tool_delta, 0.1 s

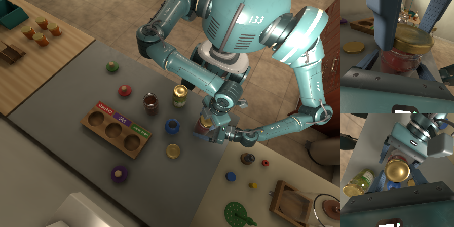R 178 581 223, -1 100 1, 35 1 -94, 65. L 158 657 231, -89 26 37, 38 0 93, 96. Base. Camera 1571, 4 92 39, 100 -4 0

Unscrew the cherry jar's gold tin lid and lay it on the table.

R500499491500500500489 L499500498500500500500 B500500500
